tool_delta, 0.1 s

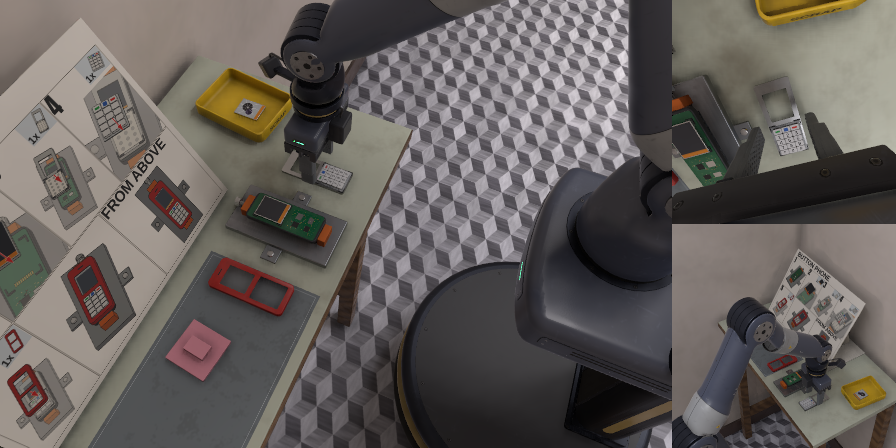R -10 665 501, 0 100 0, 40 0 91, 52. Base. Camera 698, 2 86 51, 100 -3 0

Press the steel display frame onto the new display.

R500500511 B500500500
